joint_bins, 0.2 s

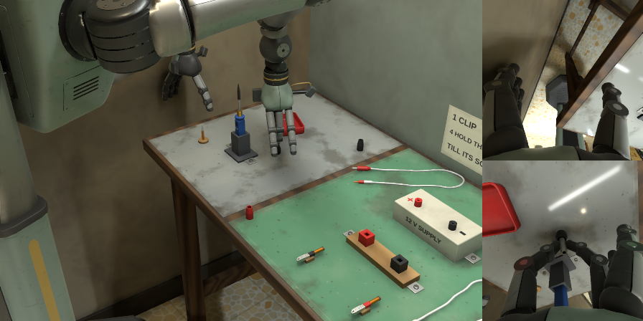R joints 100 32 -126 96 -62 7 -73, 523 -224 831, -5 -5 -100, -70 -71 7, 5, tips 0 -12 145, 23 87 141, 0 11 147, -23 84 142. L joints 25 -1 -22 89 20 -114 92, 567 108 823, 0 0 -100, 0 -100 0, 126, tips 0 76 145, 23 -74 147, 0 -74 147, -23 -74 147. Torso joints 733. Camera -519 -926 1571, 66 52 -54, 60 -80 -3

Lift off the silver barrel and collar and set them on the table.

128 128 128 128 128 128 128 4 128 124 129 128 128 128 128 134 130 128 128 128 128 128 128 128 128 128 128 255 128 128 128 128 128 128 128 128 128 128 128 128 128
